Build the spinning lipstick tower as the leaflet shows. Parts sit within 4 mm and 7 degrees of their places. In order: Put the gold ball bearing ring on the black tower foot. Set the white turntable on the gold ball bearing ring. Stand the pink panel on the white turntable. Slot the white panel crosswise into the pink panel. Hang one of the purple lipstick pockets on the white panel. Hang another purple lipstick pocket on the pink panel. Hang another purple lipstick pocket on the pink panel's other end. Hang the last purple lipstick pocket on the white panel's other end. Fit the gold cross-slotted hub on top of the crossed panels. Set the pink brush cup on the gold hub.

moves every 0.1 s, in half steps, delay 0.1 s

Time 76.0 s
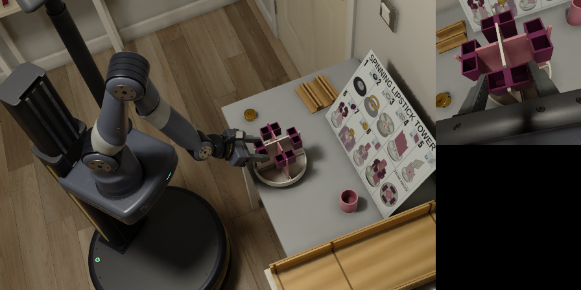C557 R475875482572564526534500406058e404757468

hold
hold
R499502498500500500510
hold
hold
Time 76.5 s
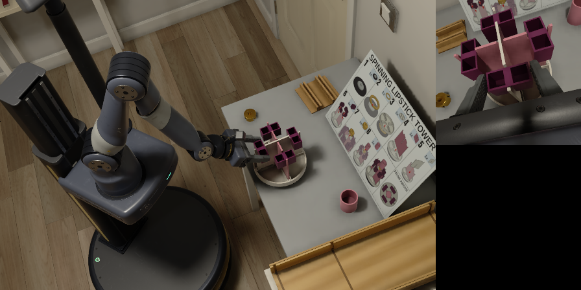C557 R475875482572564526534500406067e405757468

hold
R497486499
R497462499
R497438499
R497416499
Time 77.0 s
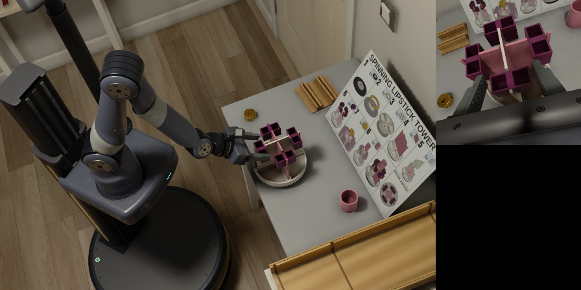C557 R475870482572564526534500406068e401755469

R492418517500502504500
R484442548500506509500
R480470574501512513500
R477496587500518515500
R478512573498516514500
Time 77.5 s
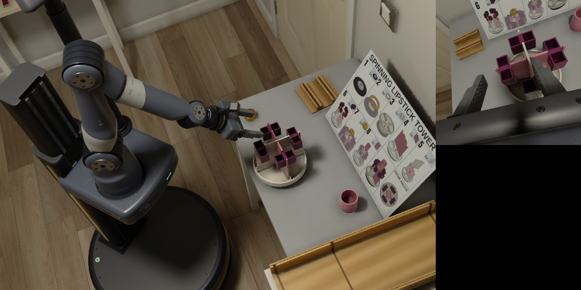C557 R472855493570569521527502404068e379748473

R482516549498512510500
R492512527499508503500
R494510520499506498500e508504514
R492510521499506498500e518494516
R493512523500508500500
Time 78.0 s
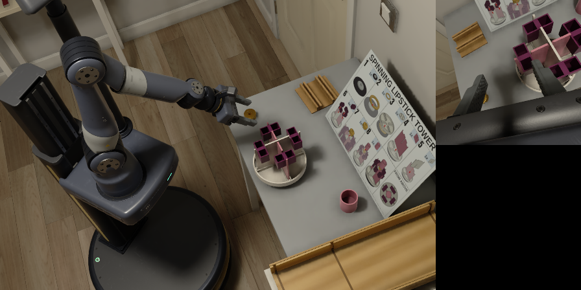C557 R469857504568573513518501402068e378749477

R493514523500508500500
R492508521500508500500
R487518536499510498500
R483532560499516492500
R480544579500518489500
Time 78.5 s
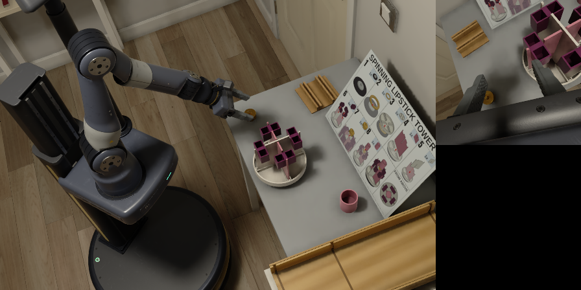C557 R467862513570572506509499400068e383749483

R479550581500518489500
R480556574501518493500
R480566568502518499500
R481576556501516502500
R484582544501514502500
